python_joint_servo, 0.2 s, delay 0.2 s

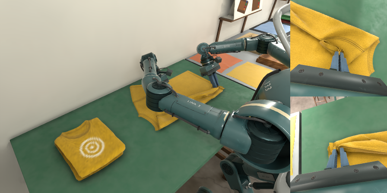R joints 89 37 -98 81 -65 107 -134, 417 -207 28, -57 -1 -82, -1 100 -1, 11. L joints 88 14 -93 53 111 -105 46, 505 106 32, -46 -5 -88, -9 100 -1, 4. Torso joints 255. Base. Camera -10 649 638, 61 -50 -62, -65 -76 -1
right.servo_j([1.554, 0.641, -1.710, 1.415, -1.136, 1.864, -2.338])
right.gripper.move(0.011)
left.servo_j([1.535, 0.251, -1.629, 0.923, 1.929, -1.840, 0.796])
left.gripper.move(0.004)
torso.move(0.255)
base.move(0.000, 0.000, 0.000)

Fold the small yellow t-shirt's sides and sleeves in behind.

right.servo_j([1.586, 0.640, -1.768, 1.400, -1.115, 1.841, -2.371])
right.gripper.move(0.041)
left.servo_j([1.532, 0.250, -1.630, 0.922, 1.927, -1.837, 0.793])
torso.move(0.258)
